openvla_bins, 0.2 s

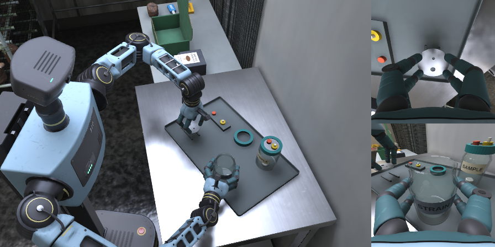R 139 162 1219, 37 -61 70, 93 29 -23, 72, tips 19 -44 131, 19 44 131, -19 44 131, -19 -44 131. L 24 4 1336, 1 62 78, -74 53 -41, 39, tips 19 28 130, 19 -28 131, -19 -28 131, -19 28 131. Base. Camera 1118, -1 -63 -78

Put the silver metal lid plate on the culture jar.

128 128 128 128 128 128 130 128 128 128 128 128 128 128 128 128 128 128 128 143 137 97 127 109 105 57 128 128 128 128 128 128 128 128 128 128 128 128 128 128 128
